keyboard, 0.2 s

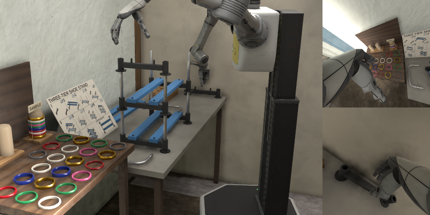R 288 716 2771, 1 100 2, 34 -2 94, 36, tips 14 23 134, 25 78 136, 6 72 134, -11 43 71. L -113 229 1584, 14 99 4, 96 -15 24, 104, tips 9 10 133, 25 -112 135, 6 -113 135, -11 -113 131. Base. Camera 809, 0 31 95, 100 0 0

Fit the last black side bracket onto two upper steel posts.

R> d1 f5 w1 z7 middle 0 3 0
